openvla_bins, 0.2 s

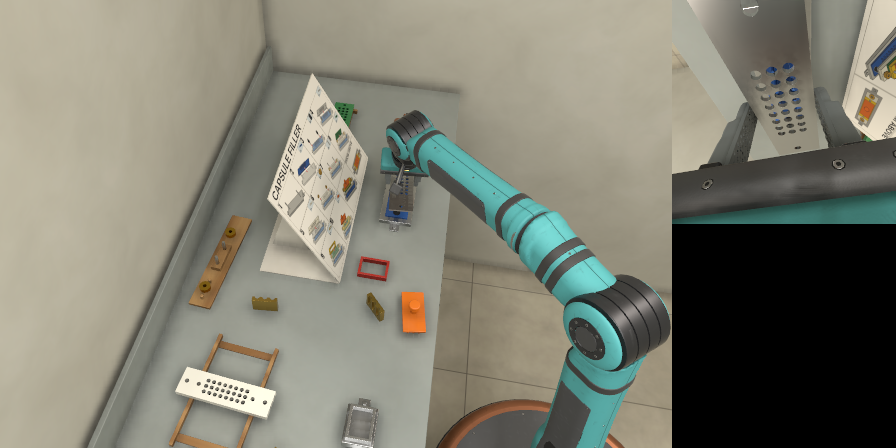R 160 -107 1481, 2 34 94, -100 -8 5, 56. Base. Camera 1185, 1 -64 -77

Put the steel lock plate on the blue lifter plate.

132 118 150 129 134 135 99 128 128 128
